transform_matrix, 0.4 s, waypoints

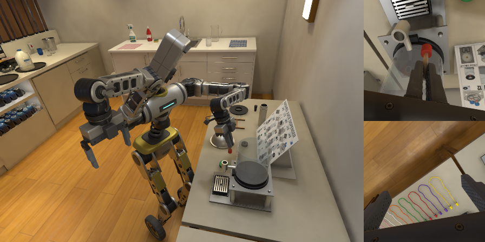R 346 -430 515, 0 0 -100, -10 100 0, 110. L 440 85 266, 34 4 -94, -10 99 0, 7. Base. Camera 871 -606 941, -62 56 -55, 71 70 -8
right matrix: -0.995 -0.097 0.001 0.346 -0.097 0.995 -0.002 -0.430 -0.001 -0.002 -1.000 0.515; gripper: 0.110
left matrix: -0.936 -0.104 0.335 0.440 -0.097 0.995 0.036 0.085 -0.337 0.001 -0.941 0.266; gripper: 0.007
base: 0.000 0.000 0.000

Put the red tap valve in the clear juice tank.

right matrix: -0.995 -0.096 0.001 0.345 -0.096 0.995 -0.001 -0.429 -0.001 -0.001 -1.000 0.515
left matrix: -0.941 -0.015 0.338 0.447 -0.014 1.000 0.004 0.034 -0.338 -0.001 -0.941 0.273; gripper: 0.000
